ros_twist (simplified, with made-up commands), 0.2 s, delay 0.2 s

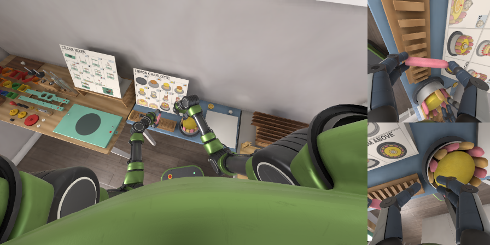R 512 -51 128, -1 -4 -100, -58 -81 4, 31, tips 0 -25 145, 12 23 146, -12 23 147. L 536 125 89, 40 -28 -87, 74 -47 48, 79, tips 0 49 145, 12 -48 146, -12 -47 146. Base. Camera 92 -8 933, 41 -6 -91, -14 -99 0

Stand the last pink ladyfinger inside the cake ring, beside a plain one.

right_twist: {linear: {x: 0.021, y: 0.050, z: 0.090}, angular: {x: 0.05, y: -0.03, z: -0.37}}
right_gripper: {position: 0.032}
right_thumb: {thumb_x: 0.000, thumb_y: 0.000, thumb_z: 0.000}
right_index: {index_x: 0.000, index_y: 0.000, index_z: 0.000}
right_middle: {middle_x: 0.000, middle_y: 0.000, middle_z: 0.000}
left_twist: {linear: {x: -0.062, y: -0.110, z: 0.097}, angular: {x: -0.82, y: -0.98, z: -0.35}}
left_gripper: {position: 0.064}
left_thumb: {thumb_x: 0.000, thumb_y: 0.000, thumb_z: 0.000}
left_index: {index_x: 0.000, index_y: 0.000, index_z: 0.000}
left_middle: {middle_x: 0.000, middle_y: 0.000, middle_z: 0.000}
cmd_vel: {linear: {x: 0.000, y: 0.000}, angular: {z: 0.00}}
